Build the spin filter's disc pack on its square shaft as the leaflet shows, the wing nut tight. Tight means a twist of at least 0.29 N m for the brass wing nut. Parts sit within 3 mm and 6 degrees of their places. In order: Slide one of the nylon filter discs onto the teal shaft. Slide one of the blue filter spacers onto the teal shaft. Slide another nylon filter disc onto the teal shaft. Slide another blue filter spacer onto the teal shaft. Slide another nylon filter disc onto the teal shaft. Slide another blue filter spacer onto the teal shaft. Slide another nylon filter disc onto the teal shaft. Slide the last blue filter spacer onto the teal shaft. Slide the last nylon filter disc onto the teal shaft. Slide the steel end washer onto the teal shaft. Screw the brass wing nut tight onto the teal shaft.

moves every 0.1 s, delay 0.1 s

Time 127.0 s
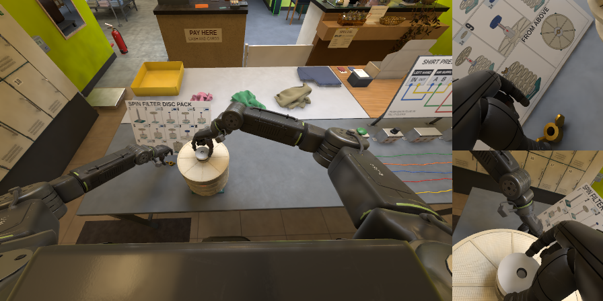C556 R476622325485594469410500544034t513507605i513569606m505538552r492535547l482535543e571582298 L423669347501600500462500408034t513493605i513428605m505463563r492466555l482467551e388589266 E499556

R501507499
R501506499
R501506499
hold
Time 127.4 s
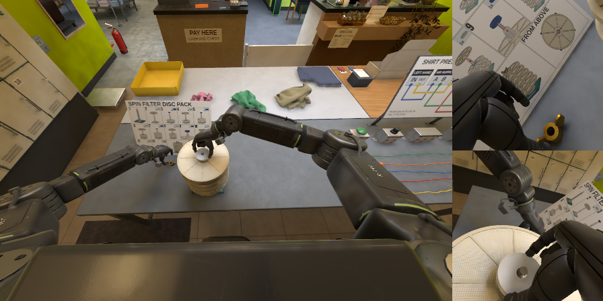C556 R476625325485594469410500544034t513507605i513569606m505538552r492535547l482535543e571583297 L423669347501600500462500408034t513493605i513428605m505463563r492466555l482467551e388589266 E499556

hold
hold
hold
L501507499t500496500i500505500
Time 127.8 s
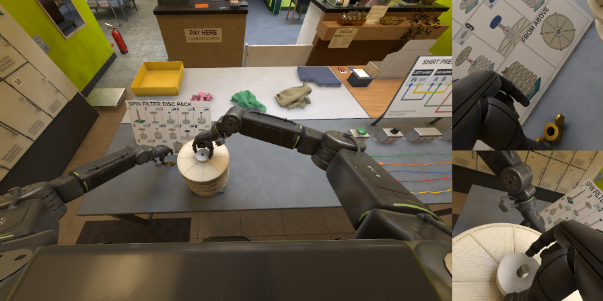C556 R476626326485594469410500544034t513507605i513569606m505538552r492535547l482535543e571583297 L423669347501600500462500408034t513493605i513428605m505463563r492466555l482467551e388589266 E499556

L501516500
L501527500i500505500
L500532500t500496500i500505500
L500530499501500501500i500505500
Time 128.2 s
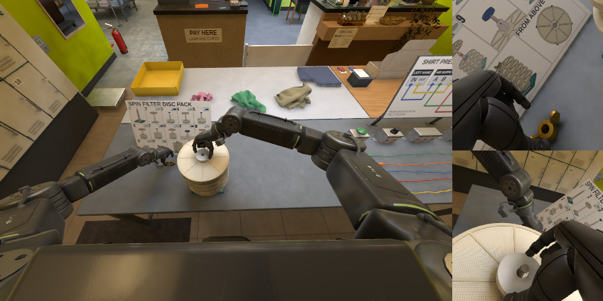C556 R476626326485594469410500544034t513507605i513569606m505538552r492535547l482535543e571583297 L423675348501600499462500408028t513489605i513434605m505463563r492466555l482467551e390591267 E499556

L500524498t500496500i500505500
L501515498t500496500i500505500
Lt500496500i500505500
Lt500495500i500505500
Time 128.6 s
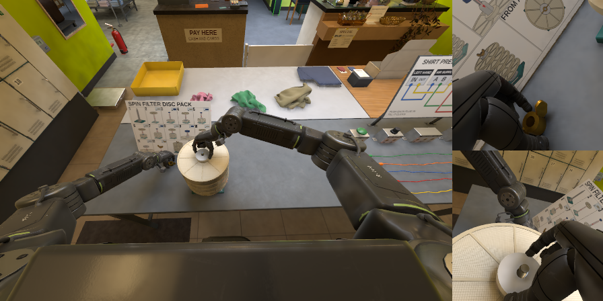C556 R476626326485594469410500544034t513507605i513569606m505538552r492535547l482535543e571583297 L423683347500600500462500408021t513485605i513439605m505463563r492466555l482467551e394595269 E499556

Lt500495500i500505500
Lt500495500i500505500
Lt500495500i500505500
Lt499494500i500506500
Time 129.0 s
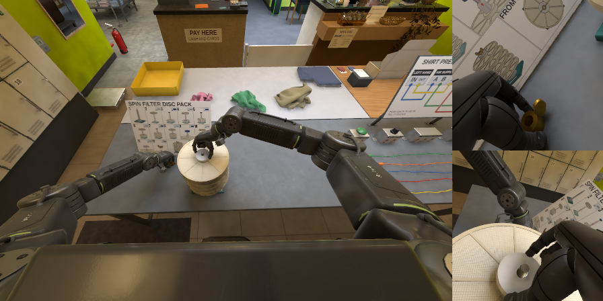C556 R476626326485594469410500544034t513507605i513569606m505538552r492535547l482535543e571583297 L423683348500600500462500408014t513480605i513445606m505463563r492466555l482467551e394595269 E499556

L501499499t499494500
Lt500495499i501505499m500500499l500500499
Lt501490497i502510496m500500498r500500498l500500498
Lt502486495i503515494m500500497l501500498
Li502514495r500500497l501500498
